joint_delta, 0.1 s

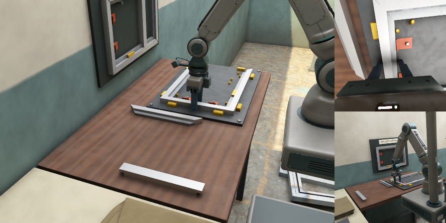R joints -2 28 2 120 -2 32 7, 487 23 26, 0 0 -100, -3 -100 0, 48. Torso joints 458. Camera 221 1032 588, 31 -81 -50, -94 -35 -1

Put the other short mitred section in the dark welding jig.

R500493500499501509500500
